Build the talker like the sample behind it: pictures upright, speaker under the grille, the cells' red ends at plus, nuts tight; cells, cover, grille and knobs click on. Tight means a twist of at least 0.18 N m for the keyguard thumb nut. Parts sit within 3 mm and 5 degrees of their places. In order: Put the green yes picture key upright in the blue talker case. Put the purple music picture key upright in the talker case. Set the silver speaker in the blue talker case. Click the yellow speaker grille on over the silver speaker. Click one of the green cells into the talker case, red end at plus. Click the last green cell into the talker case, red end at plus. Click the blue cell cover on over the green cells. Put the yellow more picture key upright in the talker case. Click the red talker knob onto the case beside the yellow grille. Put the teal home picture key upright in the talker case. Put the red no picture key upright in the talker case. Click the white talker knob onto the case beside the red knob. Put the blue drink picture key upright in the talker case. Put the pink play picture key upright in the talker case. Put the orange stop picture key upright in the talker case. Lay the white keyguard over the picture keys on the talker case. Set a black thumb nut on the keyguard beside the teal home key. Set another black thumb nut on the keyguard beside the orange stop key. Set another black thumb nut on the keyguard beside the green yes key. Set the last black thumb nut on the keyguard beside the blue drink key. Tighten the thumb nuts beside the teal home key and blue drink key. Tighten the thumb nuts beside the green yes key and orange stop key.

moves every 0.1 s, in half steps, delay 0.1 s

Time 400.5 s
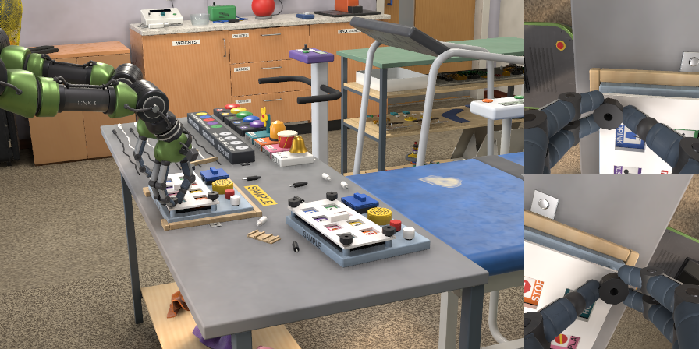C518 R448632618493600494429491430014t500483644i512514646m488515647e369550566 L430632674491600499597509524014t500516644i512485646m488484646e335550669

hold
Rt500511496i500491497m500490496
Rt500509497i500493498m500492497 Lt500488496i500509497m500510497
Rt500503499i500497499m500497499 L498498499500498500500t500496499i500503499m500504499
R500496500500494500500t500499500i500501500m500501500 L498498499500494500500t500501500i500499500m500499500
R499496502500480500500t500497500i500502500m500502500 L497496500500480500500t500502500i500498500m500498500
R497494500500462500500t500496500i500503500m500503500 L497496500498462499500t500503500i500497500m500497500
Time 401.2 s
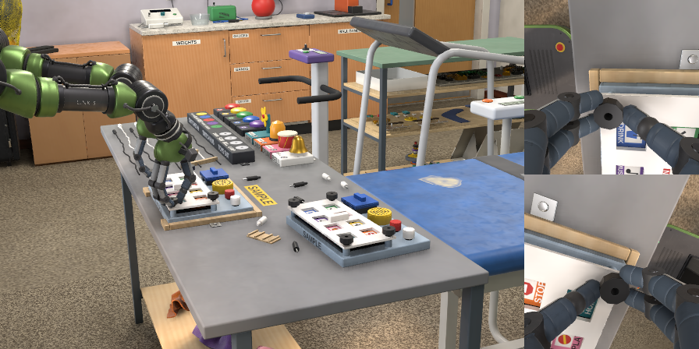C518 R448632618493600494428491431016t500483645i512516647m488517647e369550566 L430631674492600499597508523016t500517645i512484647m488483647e334550669

R496494499500432500500t500496500i500503500m500503500 L497494500498430499500t500504500i500496500m500496500
R496494499500404500500t500496500i500506499m500506499 L496496502500404500500t500506500i500494500m500494500
R494498500501382498500t500497501i500505500 L496496502500382500500i500495500m500496500
R496498502501370498500m500503500 L496498502500372500500
R496498502503366500500t500498500 L499498502501366498500i500499500
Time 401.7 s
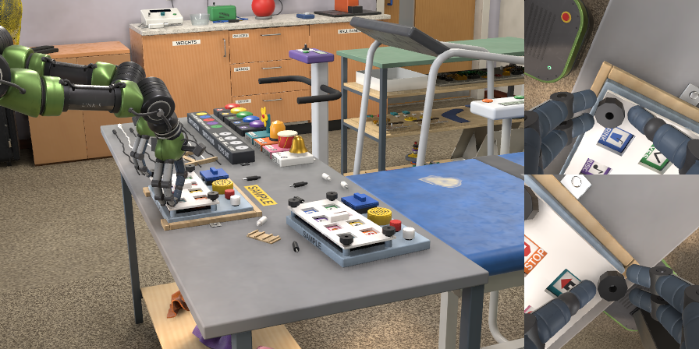C518 R448631618496600491466490407027t500478645i512521646m488522647e372550567 L429631674493600494577509563028t500523645i512479647m488478647e337550669

R497498500502366501500t500499500 L496498502500366500500
R496498499502366501500m500499500 L496498502500366500500
R496498499500366500500 L494498500500366500500
R494498498500364500500 L496498499502364501500
R495498496499364502500 L494498498500364503500
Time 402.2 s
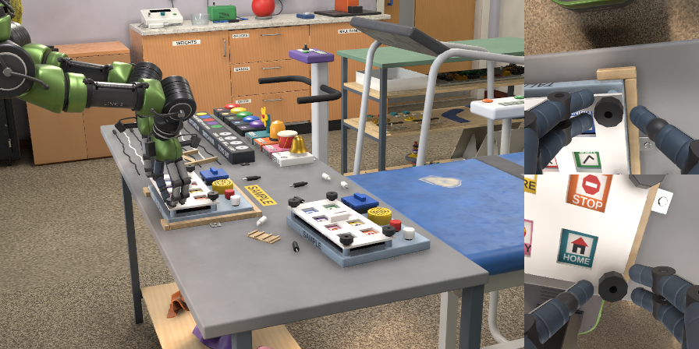C518 R447631618507600494569491428031t500476646i512523647m488524647e382549572 L429631674503600491477509597031t500525645i512477647m488477647e348549668

R495498496499366502500 L494498498499366502500
R498498496499366502500 L495498496499366502500
R498498496500366500500 L497498497500366500500
R498498496500366500500 L497498497500366500500
R500498497500366500500 L497498497500366500500
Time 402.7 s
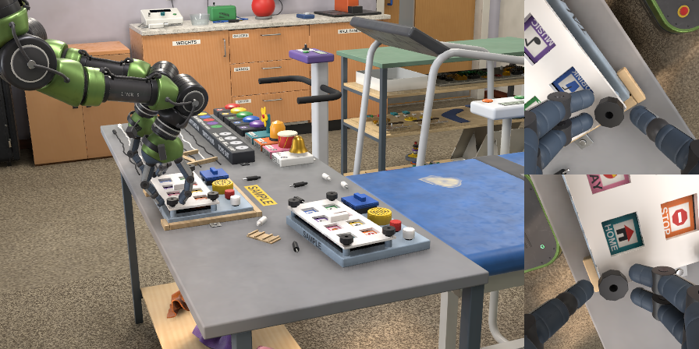C518 R447631618509600502597491523031t500476646i512523647m488524647e389547578 L428631674509600497405509530031t500525645i512477647m488477647e358547669

R498498499497366500500 L498498496499366502500
R500498497497366500500 L498498496499366502500
R500500497498366499500 L500498497498366499500
R501498498500366500500 L500498497498366499500
R501498498500366500500 L500500497498366499500
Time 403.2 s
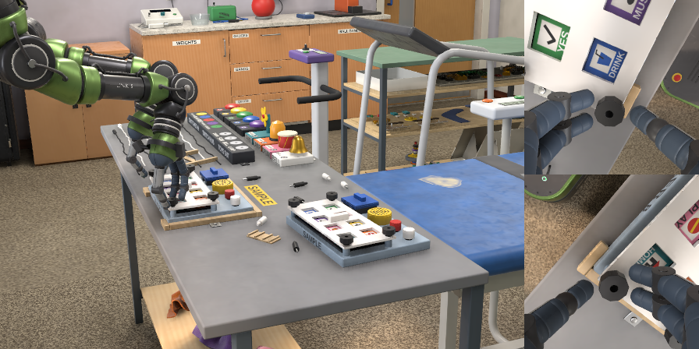C518 R448631617503600509530491595031t500476646i512523647m488524647e386547579 L429631673507600507426510434031t500525645i512477647m488477647e356547672

R501498498498366499500 L503498497498366499500
R501500498498366499500 L501500498500366500500
R502498501500366497500 L501498498498366499500
R502498501501366498500 L500498500498366499500
R499500502501366498500 L500500500498366499500
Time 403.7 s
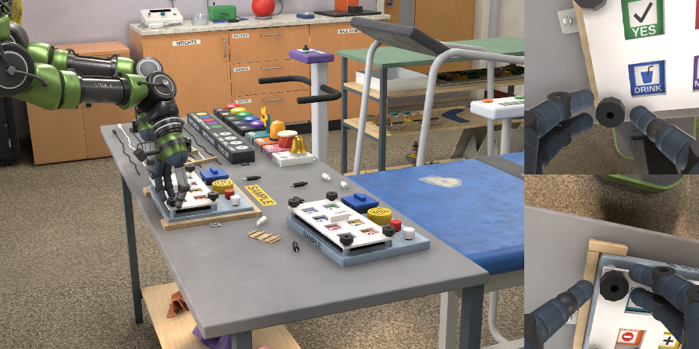C518 R448631618494600507434491575031t500476646i512523647m488524647e377549573 L429631673498600509518510402031t500525645i512477647m488477647e345549671

R499502502501366498500 L500502500501366498500
R499504502500372497500 L502504501501372498500
R500502503500380497500 L502502501500380497500
R502500501500404497500 L503500500500404497500
R502498501501440498500 L501500498500442497500
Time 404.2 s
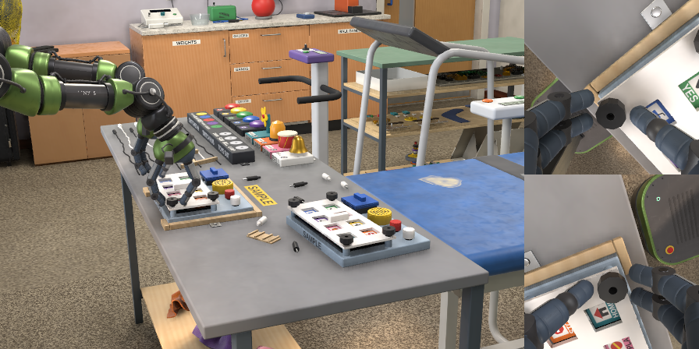C518 R448631618491600498402490485031t500476646i512523647m488524647e370550567 L430631674491600504592510462031t500525645i512477647m488477647e336550669

R501500498501474498500 L500500500500474497500
R498500499
hold
L498498499
hold
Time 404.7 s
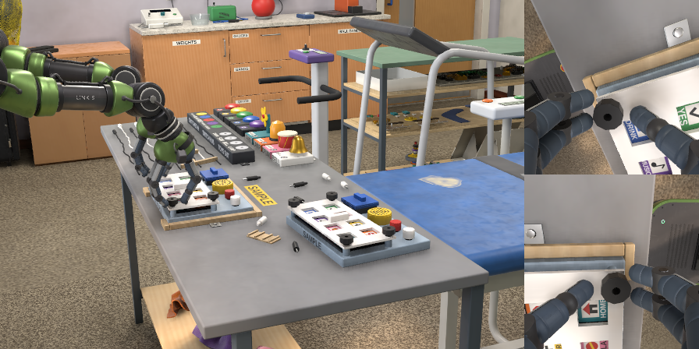C518 R449631618492600496409491460031t500476646i512523647m488524647e369550566 L430632674492600501599508488031t500525645i512477647m488477647e334550669

Rt500504500i500496500m500496500 Lt500498501i500503500m500504500
R498498499500502500500t500505500i500495500m500495500 L498498499500502500500t500496501i500505500m500506500
R497500497500504500500t500505500i500495500m500495500 L496498499502504501500t500496500i500505500
R496500499500506500500t500505500i500495500m500495500 L496498499502506501500t500494500i500505500m500506500
R496500499500508500500t500505500i500495500m500495500 L497498497500510500500t500494500i500505500m500501500
R498498499500518500500t500501500i500495500m500495500 L498498499500518500500t500495500i500505500
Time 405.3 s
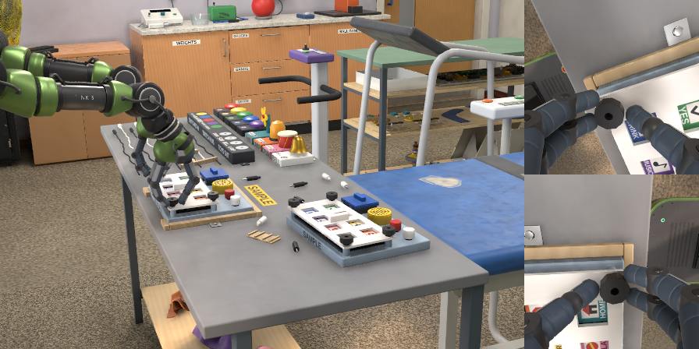C518 R448632618492600497408491462020t500481646i512518647m488519647e369550566 L430631674491600502599509486021t500520646i512482647m488482647e334550669

R498498499500530500500t500504498i500498499m500498499 L498500499500530500500t500498499i500501499m500502499
R498500499500554500500t500511496i500493497m500493497 L497500497500554500500t500493497i500505498m500508498
R498500499500578500500t500517493i500489495m500488495 L497500497500578500500t500487494i500510496m500512496
R498500496500602500500t500518492i500488495m500487495 L497500497500602500500t500482492i500514495m500514495
R498498496500618500500m500487495 L495498496500618500500t500484494i500512496m500511496
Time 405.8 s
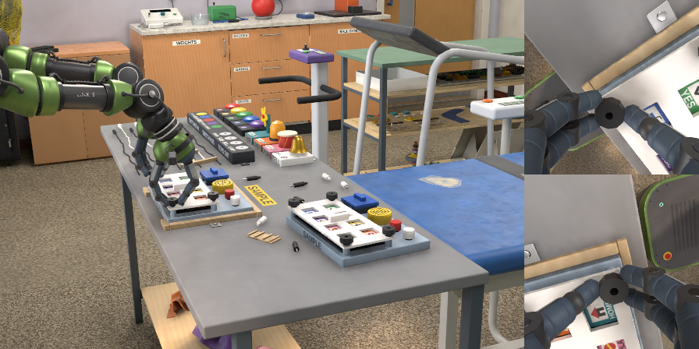C518 R448632618491600499401491491016t500482645i512516646m488517647e370550567 L430631673492600505590509457017t500518645i512483646m488484647e335550669

R497498497500628500500t500517493m500486495 L494498498499626502500t500488495i500510496m500510496
R495498496498630499500 L494498498499630502500t500489496m500509497
R497498497498632499500 L494498498499632502500
R495498496497632500500 L494498498497632500500t500487495
R496498499499632502500 L493498499499632502500t500488496i500510497
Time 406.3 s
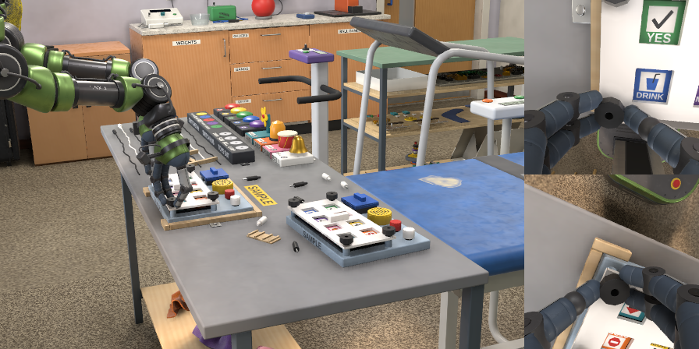C518 R448632617494600507427491568015t500483645i512515646m488517647e376549573 L429632673498600509527510404017t500518645i512484646m488484647e345549671

R496498499499630502500 L494498500499630502500
R496498499500630500500 L494498500500630500500
R496498499500630500500 L494498500500630500500i500511496
R496498499502632501500 L494498500502630501500i500510496
R494498500500632503500 L496498502500630503500i500511496
